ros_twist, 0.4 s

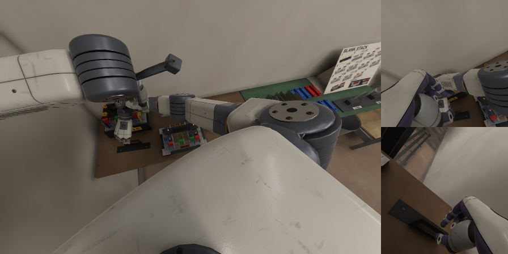R 538 58 72, 9 25 -96, -82 57 7, 5, tips 15 33 125, 15 61 125, 6 44 74, -10 40 66, -22 39 59. L 392 -82 417, 0 0 -100, -97 24 0, 15, tips 15 -26 124, 15 -68 126, 7 -44 74, -10 -40 66, -22 -39 59. Base. Head -38 61. Camera 102 -40 732, 38 -30 -87, -61 -79 0

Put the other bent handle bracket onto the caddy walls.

right_twist: {linear: {x: -0.001, y: -0.001, z: -0.031}, angular: {x: 0.00, y: 0.00, z: 0.00}}
right_gripper: {position: 0.005}
right_thumb: {thumb_x: 0.000, thumb_y: 0.000, thumb_z: 0.000}
right_index: {index_x: 0.000, index_y: 0.000, index_z: 0.000}
right_middle: {middle_x: 0.000, middle_y: 0.000, middle_z: 0.000}
right_ring: {ring_x: 0.000, ring_y: 0.000, ring_z: 0.000}
right_little: {little_x: 0.000, little_y: 0.000, little_z: 0.000}
left_twist: {linear: {x: 0.000, y: 0.000, z: 0.000}, angular: {x: 0.00, y: 0.00, z: 0.00}}
left_gripper: {position: 0.015}
left_thumb: {thumb_x: 0.000, thumb_y: 0.000, thumb_z: 0.000}
left_index: {index_x: 0.000, index_y: 0.000, index_z: 0.000}
left_middle: {middle_x: 0.000, middle_y: 0.000, middle_z: 0.000}
left_ring: {ring_x: 0.000, ring_y: 0.000, ring_z: 0.000}
left_little: {little_x: 0.000, little_y: 0.000, little_z: 0.000}
cmd_vel: {linear: {x: 0.000, y: 0.000}, angular: {z: 0.000}}
head: {pan: 0.00, tilt: 0.00}
